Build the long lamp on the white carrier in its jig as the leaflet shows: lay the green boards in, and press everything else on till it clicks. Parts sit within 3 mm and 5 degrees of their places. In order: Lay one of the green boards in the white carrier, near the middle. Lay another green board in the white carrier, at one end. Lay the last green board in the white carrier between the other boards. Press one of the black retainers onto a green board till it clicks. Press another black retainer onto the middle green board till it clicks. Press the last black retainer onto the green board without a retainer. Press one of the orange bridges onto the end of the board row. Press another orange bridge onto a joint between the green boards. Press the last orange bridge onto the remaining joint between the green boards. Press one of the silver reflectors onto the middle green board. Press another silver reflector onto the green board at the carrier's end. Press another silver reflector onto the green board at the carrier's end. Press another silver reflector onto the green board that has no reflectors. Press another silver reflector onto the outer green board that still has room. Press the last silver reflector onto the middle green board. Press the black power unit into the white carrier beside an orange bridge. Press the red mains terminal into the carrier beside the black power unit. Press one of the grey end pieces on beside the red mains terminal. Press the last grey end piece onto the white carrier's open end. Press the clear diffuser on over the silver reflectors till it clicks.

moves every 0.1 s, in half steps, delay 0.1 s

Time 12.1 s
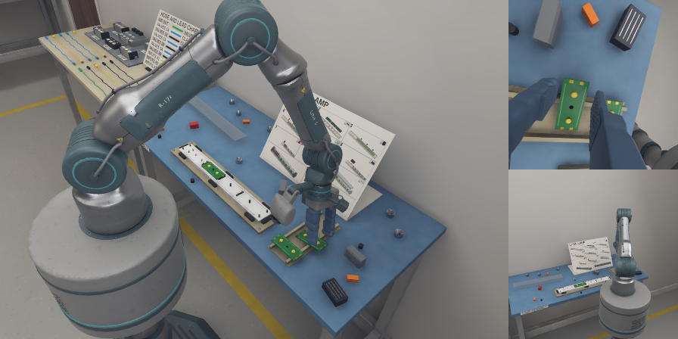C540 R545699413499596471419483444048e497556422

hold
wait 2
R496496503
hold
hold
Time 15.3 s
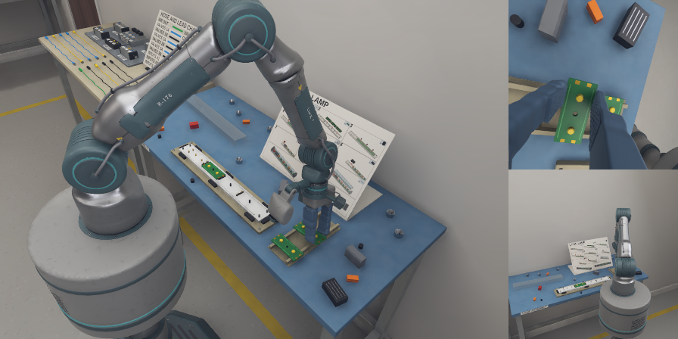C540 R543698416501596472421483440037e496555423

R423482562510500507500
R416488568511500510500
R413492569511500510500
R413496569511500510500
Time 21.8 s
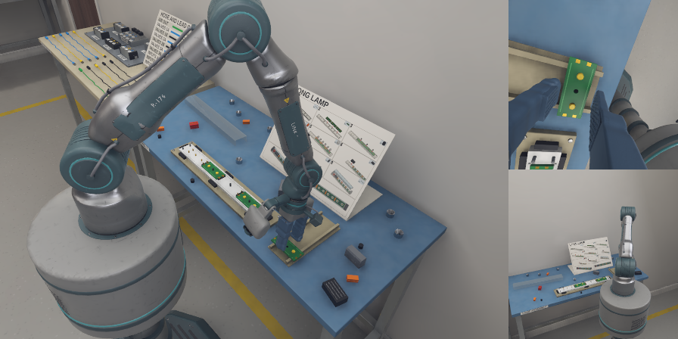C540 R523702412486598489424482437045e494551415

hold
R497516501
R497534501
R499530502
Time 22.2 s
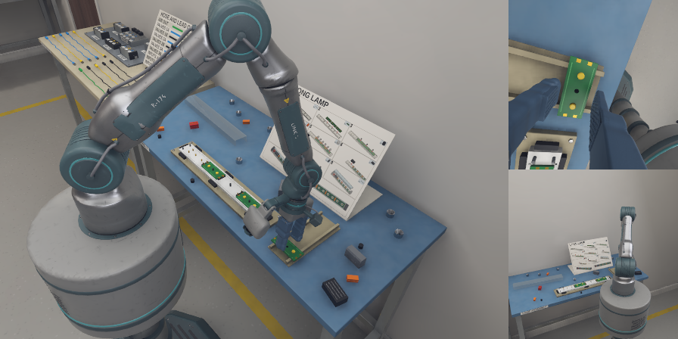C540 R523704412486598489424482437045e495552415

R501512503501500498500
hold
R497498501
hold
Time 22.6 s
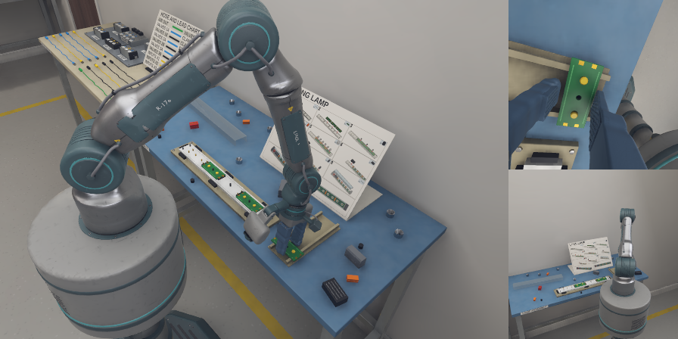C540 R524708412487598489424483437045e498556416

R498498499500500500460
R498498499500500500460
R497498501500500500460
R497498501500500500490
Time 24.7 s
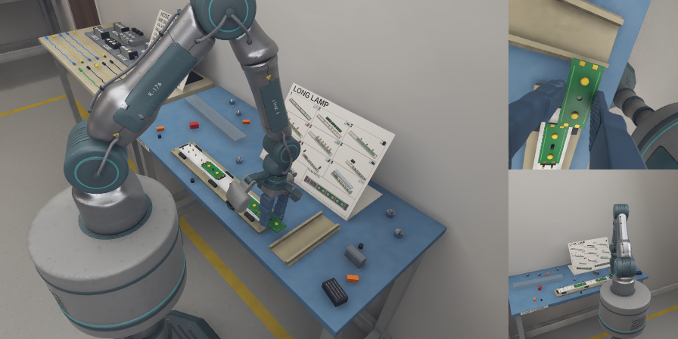C540 R510698432487598488424483437039e485546429

R430490597
R430492597
R428496596
R430502597
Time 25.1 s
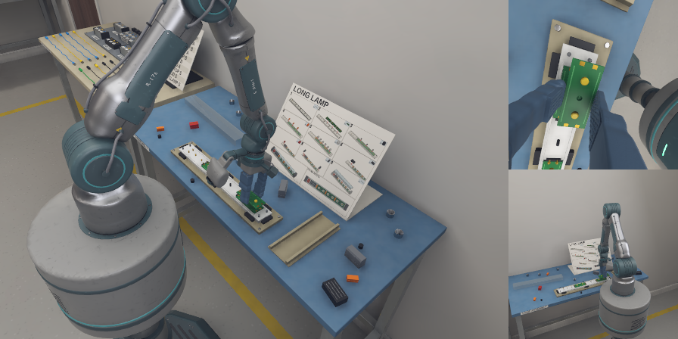C540 R496696453487598488424483437039e476543443

R435506593
R449518573
R463526549
R481518524
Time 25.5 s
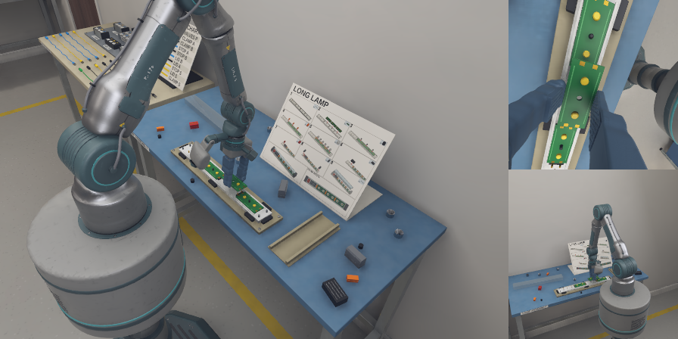C540 R482698472487598488424482437039e467545457

hold
R501498498
hold
hold
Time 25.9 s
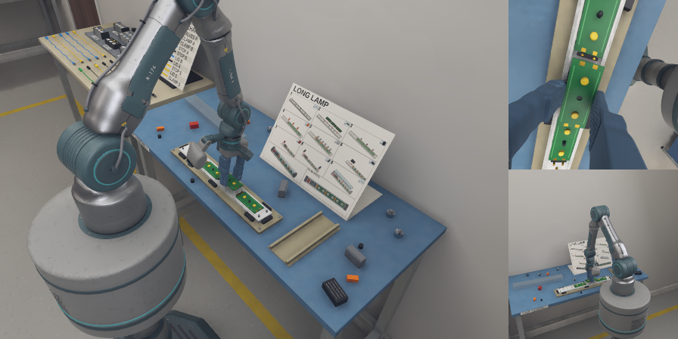C540 R480701475486598489424483437039e467547460

hold
R499500497
R502500496
hold
hold
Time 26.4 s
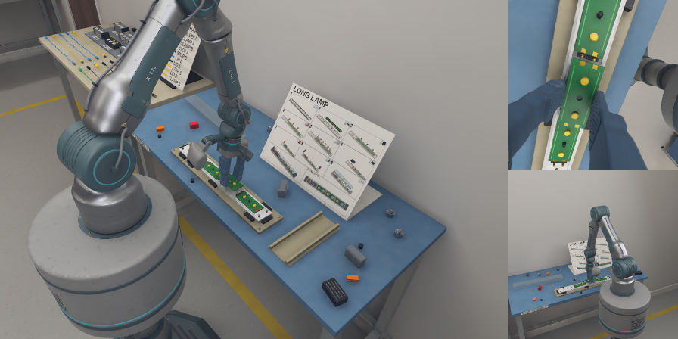C540 R480701475486598489424483437039e467548460

hold
R498504499
R498510499
R498514499
R496516498
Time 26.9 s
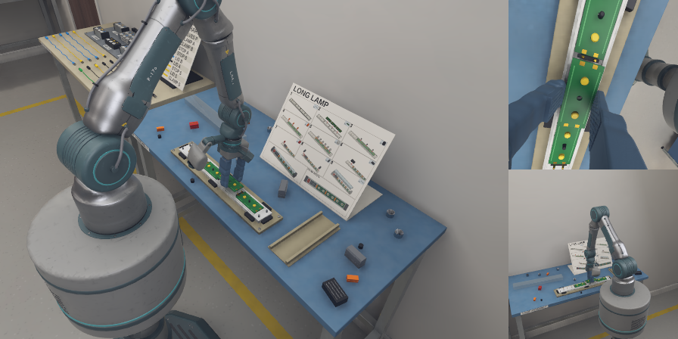C540 R480702475486598489424482437039e468549460

hold
R499504497
hold
hold
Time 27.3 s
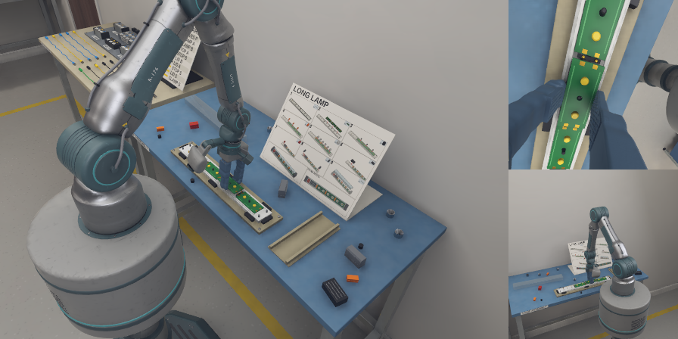C540 R480704475487599490424484437038e469550461

R499502497499500502510
R499502497499500502506
hold
hold
hold
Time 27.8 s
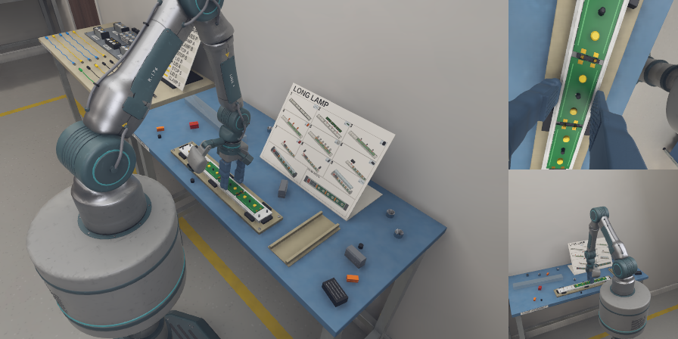C540 R480704475487599490424483437045e469550461

hold
hold
hold
hold
R496496498
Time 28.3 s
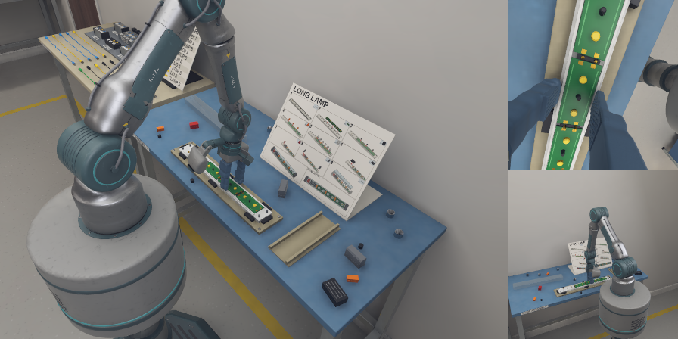C540 R480705475486599489424483437045e469550461

R495490496
R495470496
R497454496
R498466499
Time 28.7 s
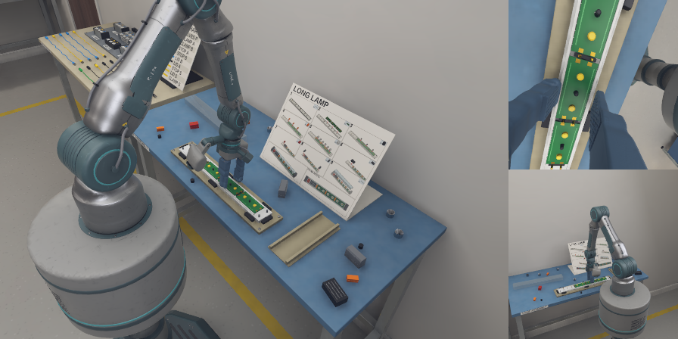C540 R480701475486599489424483437045e468548460

R498488499
hold
hold
R481496520500500500478
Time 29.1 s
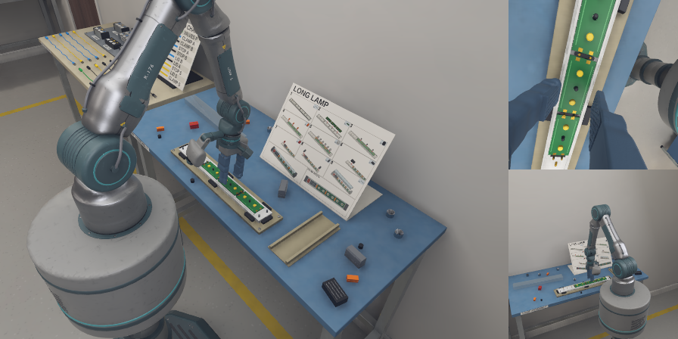C540 R480698475486598489424483437045e466545458

R461494543
R443492566
R431492578
R426494584499500502500
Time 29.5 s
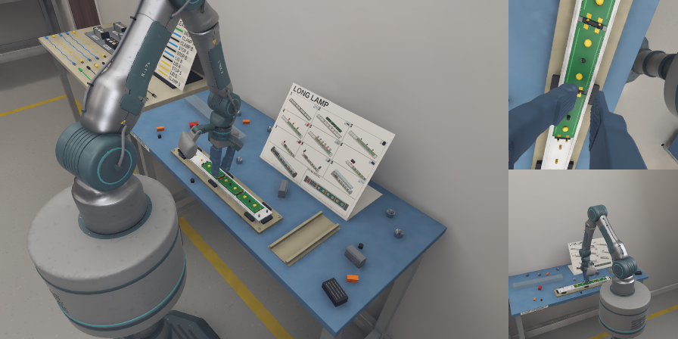C540 R471697486487598489424483437023e460545463

R426494584
R425496581
R424496579501500503500
R424496579
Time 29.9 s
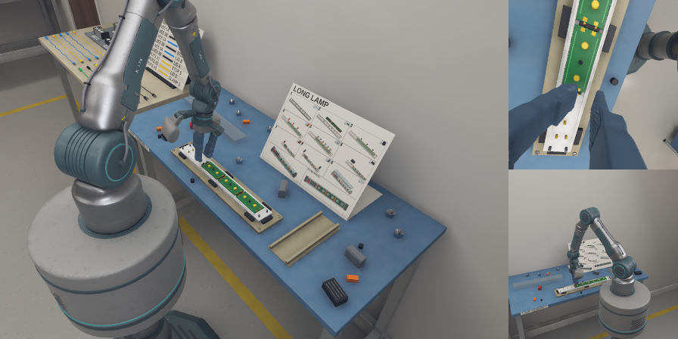C540 R454696504486598488424482437023e448547472

R421498579501500503500
R422500578498500504500
R422502578
R424506579
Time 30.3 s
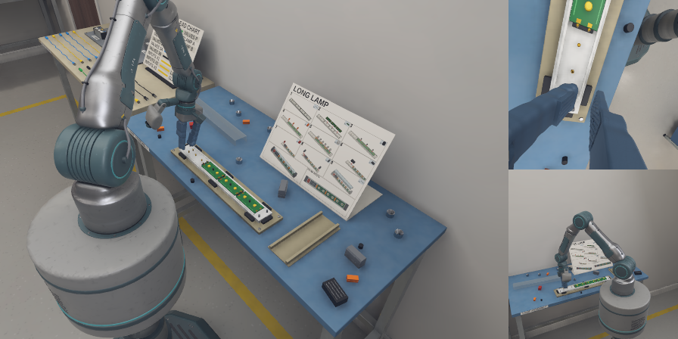C540 R437697522485598486425480437023e436552481

R424508579
R426510579
R426514579
R427520580
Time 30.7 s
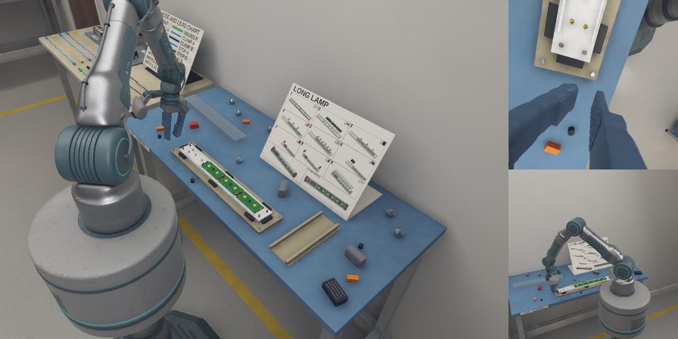C540 R421699540485598486425479438023e426560489

R430524575
R444526560
R463526540
R484516519
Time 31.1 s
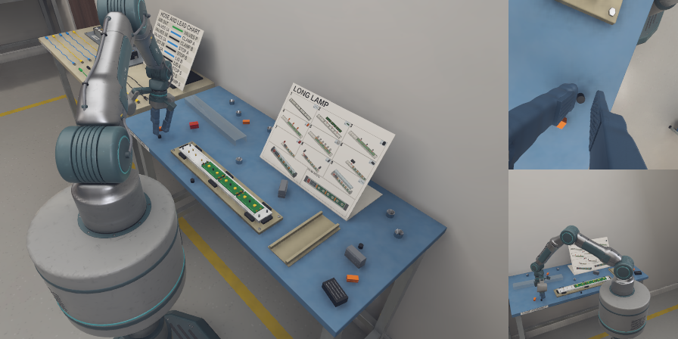C540 R407705555485598486425479438023e417572496

hold
R501498498
hold
R499500497
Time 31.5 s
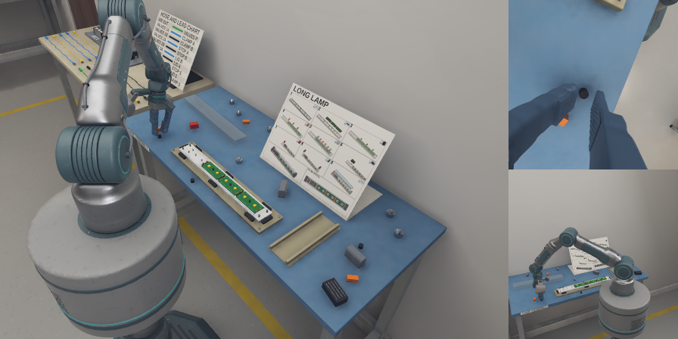C540 R406707556484598486425479437023e416575498

R499512497
R500522496
R503520499
R504512500
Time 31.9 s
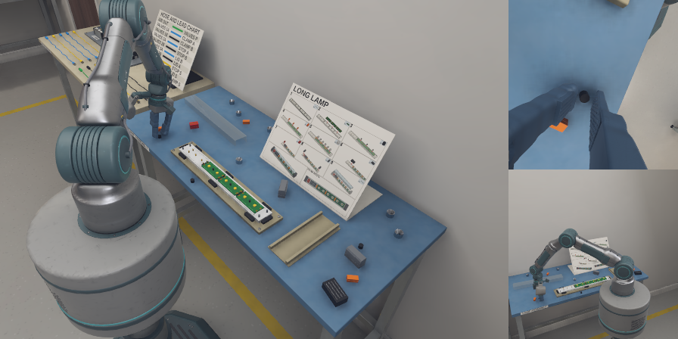C540 R406710556484598486425479437023e416577499

R504508500
R501506498
hold
hold
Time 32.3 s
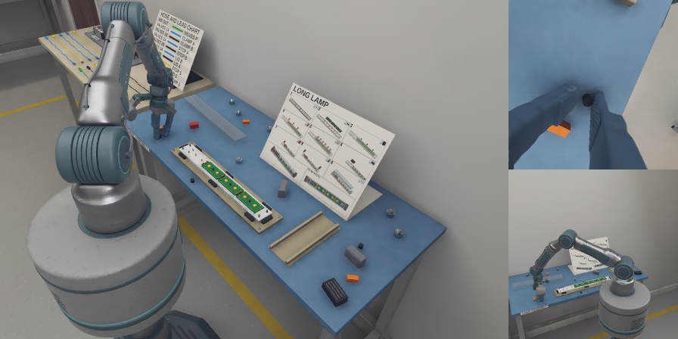C540 R407712557484598487425480437022e417579500

hold
R500504496500500500488
hold
hold
hold
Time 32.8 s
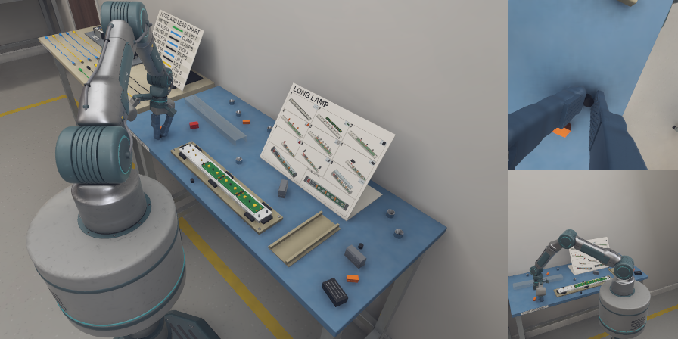C540 R407712557484598487425480437012e417579500

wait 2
R498486495
R502468492
R518460482
R542466465
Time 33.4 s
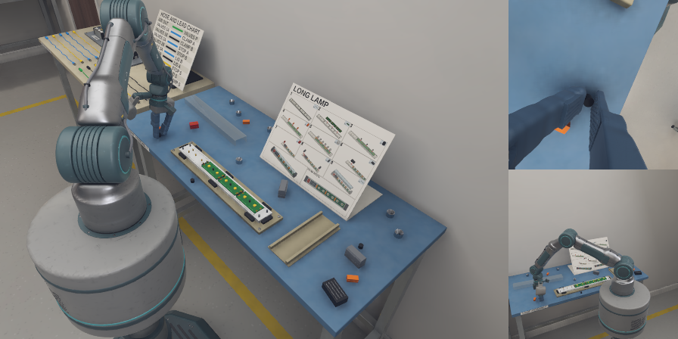C540 R407709556484598487425480437012e417577499

R563470448
R578472436
R582472429
R581474426
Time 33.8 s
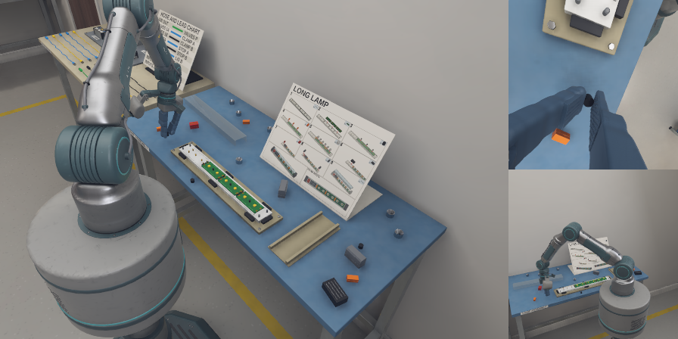C540 R419703546484598487425480437012e424566493

R578476422
R574480416
R573486415498500499500
R573492415
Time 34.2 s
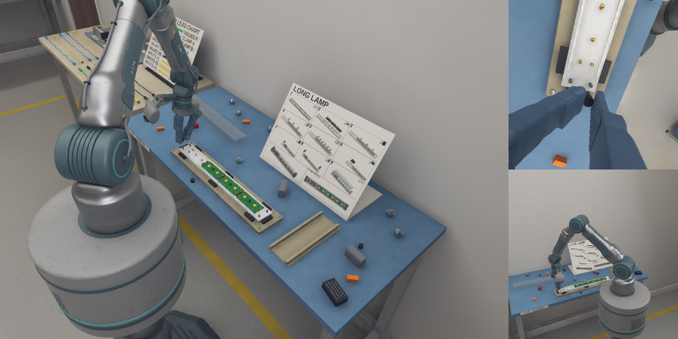C540 R436698530484598488425480437012e435556485

R574498416
R577500415498500499500
R575502414
R571506419
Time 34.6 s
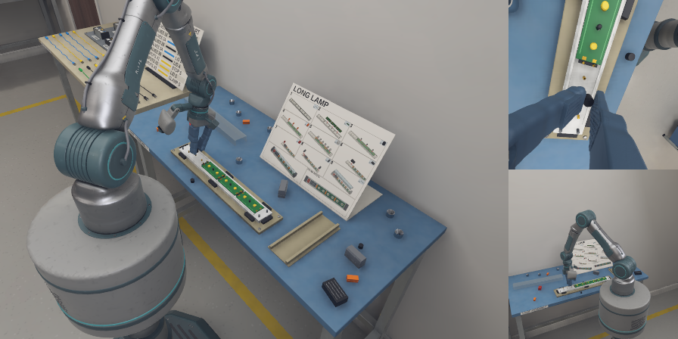C540 R453698512484598487425479438012e446551477

R558514435
R541518453498500499500
R521512475
R507504490
